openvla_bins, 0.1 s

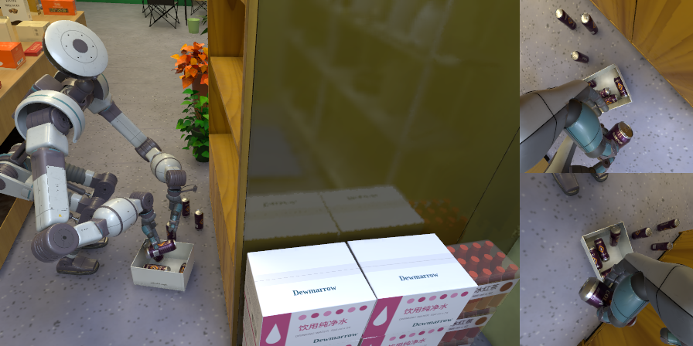R -502 355 1716, 39 92 -5, -24 16 96, 48, tips 21 28 153, 30 96 155, 6 96 154. L -430 269 1758, -10 95 -29, 20 -26 -94, 69, tips 22 -13 153, 30 -103 155, 6 -103 155. Base. Camera 1657, 7 -82 -56

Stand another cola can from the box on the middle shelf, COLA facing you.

128 128 128 128 128 128 70 128 128 128 128 128 128 128 128 128 128 139 125 131 127 131 155 128 128 128 128 128 128 128 128 128 128 128 128
